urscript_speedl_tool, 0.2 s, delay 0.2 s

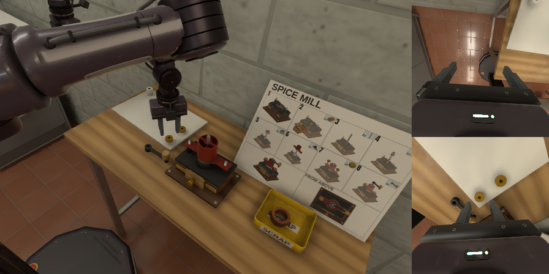R -87 556 610, 0 100 -1, 95 0 30, 42. L -452 412 852, 0 100 0, 80 0 -59, 110. Base. Camera 625, 5 69 72, 100 -7 0

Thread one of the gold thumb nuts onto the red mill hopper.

speedl(in_tool([0.002, -0.001, 0.004, 0.00, 0.00, -0.05]), a=5) # right
rq_move(157) # right
speedl(in_tool([-0.002, 0.002, -0.001, 0.00, 0.00, 0.00]), a=5) # left
rq_move(0) # left
set_base([0.000, 0.000, 0.00])
